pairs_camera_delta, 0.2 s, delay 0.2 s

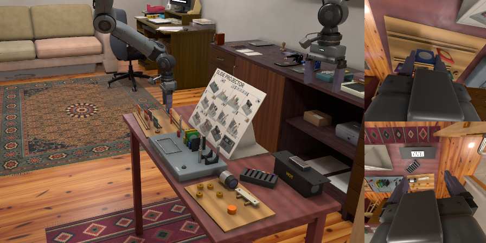R 432 -117 1140, -1 92 39, 54 33 -77, 94. L -74 -88 1838, 0 92 39, 33 37 -87, 49. Base. Camera 718, 1 -92 -39

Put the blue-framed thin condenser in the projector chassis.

R: position x=+0 y=+0 z=+0 | L: position x=+12 y=-67 z=-65 rotation rx=-0.2 ry=+13.1 rz=+6.2 grip=-4 | base forward=+0 left=+0 turn_left=+0.0
